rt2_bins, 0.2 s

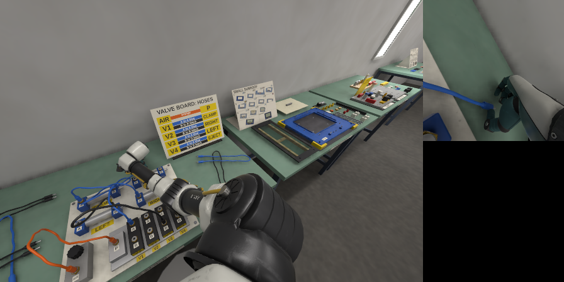R 626 -394 7, -3 -18 -98, 99 -16 0, 20, tips 16 22 107, 17 70 108, 6 43 74, -10 40 66, -21 39 60. Base. Head -64 40. Camera 33 -81 662, 32 -68 -65, -90 -43 1

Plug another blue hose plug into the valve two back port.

0 124 127 126 129 127 128 209 128 126 128 128 125 128 128 128 128 128 128 128 128 128 128 128 128 128 128 128
